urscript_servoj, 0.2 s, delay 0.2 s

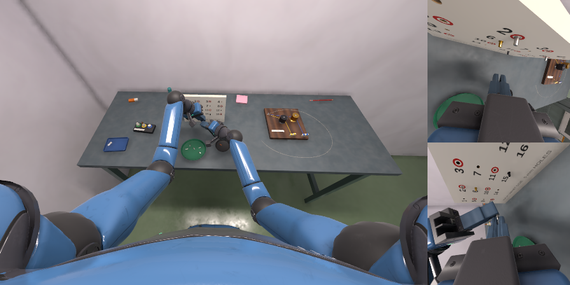R joints -18 16 83 44 -41 25, 654 73 100, 64 68 -36, 0 -47 -89, 4. L joints -4 34 76 25 -89 12, 688 80 110, 29 -45 -85, 0 -88 47, 4. Torso joints 695. Camera 101 2 759, 55 2 -83, 3 -100 0
servoj([-0.3075, 0.2742, 1.4479, 0.7602, -0.7241, 0.4318]) # right
rq_move(245) # right
servoj([-0.0666, 0.5881, 1.3228, 0.4400, -1.5483, 0.2137]) # left
rq_move(245) # left
set_torso([0.695])

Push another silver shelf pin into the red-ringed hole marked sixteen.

servoj([-0.3073, 0.2743, 1.4479, 0.7636, -0.7232, 0.4273]) # right
rq_move(255) # right
servoj([-0.0666, 0.5886, 1.3208, 0.4400, -1.5472, 0.2131]) # left
rq_move(204) # left
